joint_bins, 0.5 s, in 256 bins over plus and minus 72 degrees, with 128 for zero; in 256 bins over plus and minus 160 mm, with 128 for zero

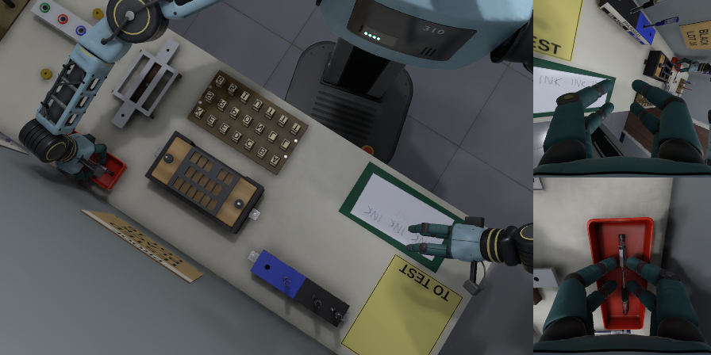R joints 76 58 -101 39 108 -70 -6, 499 -564 33, 1 7 -100, 96 -27 -1, 11, tips 18 -14 130, 19 13 131, -19 14 130, -19 -16 130. L joints 17 50 -9 119 88 -84 136, 440 175 196, 17 -65 -74, 9 -74 67, 24, tips 19 20 131, 19 -20 131, -19 -20 131, -19 20 131. Torso joints 711. Base. Camera 525 -109 1186, -11 -4 -99, -32 95 -1

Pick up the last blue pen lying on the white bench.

133 144 131 139 121 122 80 50 128 126 129 128 130 128 128 131 128 128 127 128 128 128 128 128 128 128 128 54 128 128 128 128 128 128 128 128 128 128 128 128 128 128 128 128
